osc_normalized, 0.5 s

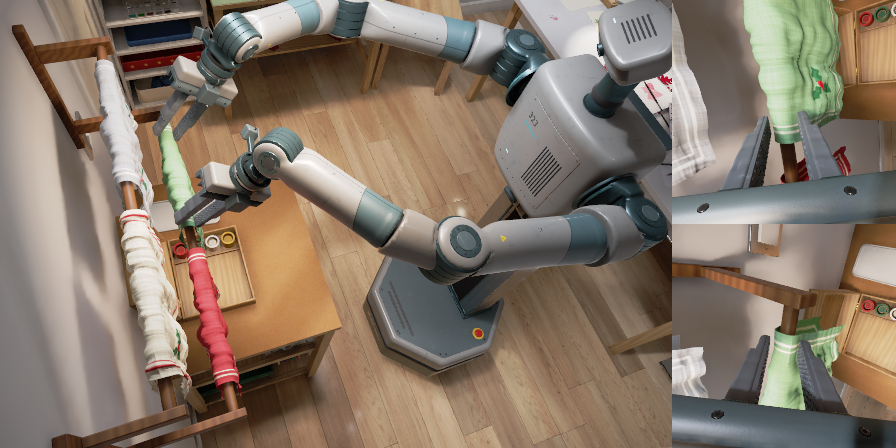R 905 -274 570, 64 10 -76, -77 2 -64, 34. L 906 -57 568, 63 -11 -76, -77 1 -64, 33. Base. Camera 899 432 1448, -26 -40 -88, -93 34 13

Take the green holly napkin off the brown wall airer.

[0.000, -0.003, 0.003, 0.003, 0.005, 0.000, 0.56, -0.004, -0.001, 0.000, 0.000, 0.000, 0.000, 0.57, 0.000, 0.000, 0.000]
